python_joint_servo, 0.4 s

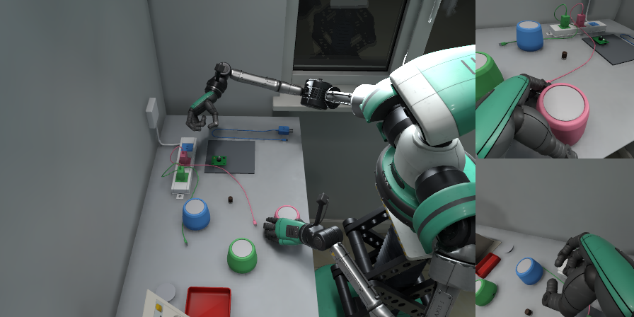R joints 55 49 -22 61 107 -78 6, 594 -328 1047, -15 83 -53, 99 14 -6, 10, tips 17 29 107, 18 65 107, 6 43 75, -10 40 66, -22 39 59. L joints 27 40 -56 128 29 -51 70, 361 -54 883, -15 -62 -77, -97 23 0, 96, tips 15 12 123, 21 -106 124, 5 -106 125, -13 -107 122, -28 -104 102. Torso joints 271. Base. Camera 574 716 1962, -6 -70 -71, -100 9 -1
right.servo_j([0.957, 0.863, -0.376, 1.060, 1.861, -1.354, 0.101])
right.gripper.move(0.010)
right.move_thumb(0.017, 0.029, 0.107)
right.move_index(0.018, 0.065, 0.107)
right.move_middle(0.006, 0.043, 0.075)
right.move_ring(-0.010, 0.040, 0.066)
right.move_little(-0.022, 0.039, 0.059)
left.servo_j([0.475, 0.706, -0.969, 2.238, 0.500, -0.898, 1.222])
left.gripper.move(0.096)
left.move_thumb(0.015, 0.012, 0.123)
left.move_index(0.021, -0.106, 0.124)
left.move_middle(0.005, -0.106, 0.125)
left.move_ring(-0.013, -0.107, 0.122)
left.move_little(-0.028, -0.104, 0.102)
torso.move(0.271)
base.move(0.000, 0.000, 0.000)

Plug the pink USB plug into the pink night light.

right.servo_j([0.956, 0.864, -0.375, 1.061, 1.862, -1.354, 0.101])
right.move_thumb(0.018, 0.029, 0.107)
right.move_index(0.017, 0.065, 0.108)
right.move_middle(0.006, 0.043, 0.074)
right.move_little(-0.021, 0.039, 0.059)
left.servo_j([0.766, 0.733, -1.089, 2.003, 1.266, -0.792, 0.510])
left.move_little(-0.028, -0.105, 0.102)
